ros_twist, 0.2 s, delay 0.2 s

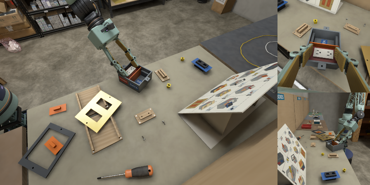R 868 -331 74, 33 -63 -70, -89 -46 0, 75. Base. Camera 689 -809 570, 25 52 -82, 89 -45 -1

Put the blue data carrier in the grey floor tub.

twist: {linear: {x: 0.000, y: 0.000, z: 0.049}, angular: {x: 0.00, y: 0.00, z: 0.00}}
gripper: {position: 0.074}
cmd_vel: {linear: {x: 0.000, y: 0.000}, angular: {z: 0.00}}
